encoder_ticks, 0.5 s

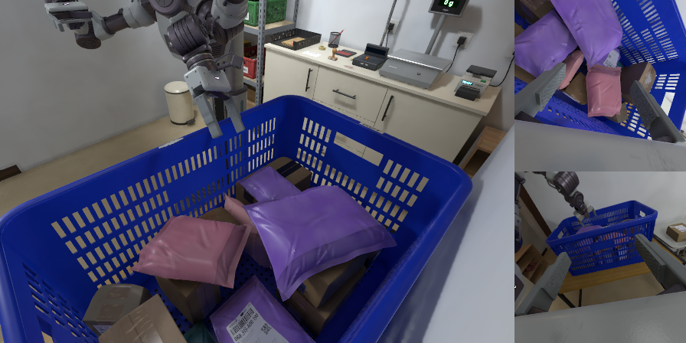R joints 54 46 -21 127 -53 21 -91, 433 -39 584, 8 99 -12, 100 -8 1, 104. L joints -21 140 3 126 -73 -8 78, 386 558 462, 12 67 -73, 88 27 39, 104. Torso joints 742. Camera 740 956 791, -58 -49 -65, -68 74 4
2661,2576,1811,3495,1446,2285,1012,104,1813,3643,2085,3479,1218,1959,2937,104,742

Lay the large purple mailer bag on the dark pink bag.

2661,2576,1812,3497,1447,2286,1013,104,1781,3495,1946,3373,1247,1756,3040,104,742
